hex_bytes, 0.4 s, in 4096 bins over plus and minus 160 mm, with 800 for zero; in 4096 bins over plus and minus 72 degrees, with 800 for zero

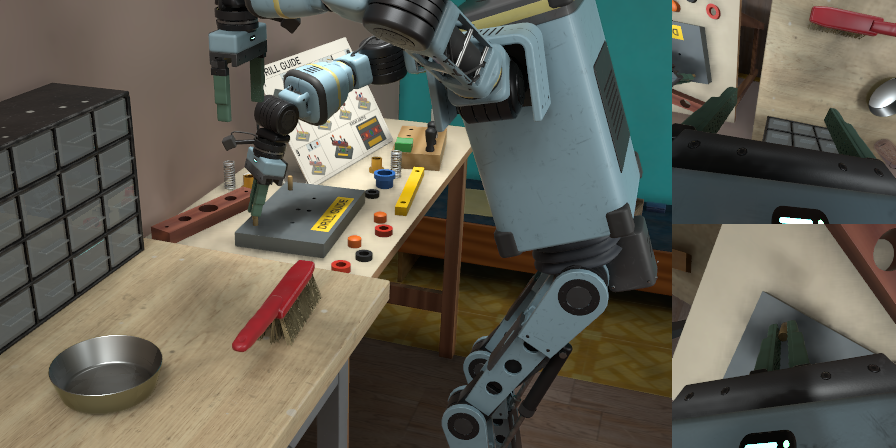R -172 713 1716, -24 97 -10, -40 0 92, 10. L -151 382 1358, 0 100 0, -35 0 -94, 110. Base. Camera 786, 0 40 92, 100 0 0

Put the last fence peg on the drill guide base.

7DE8038A5800800800F29800800800800800800000800800800
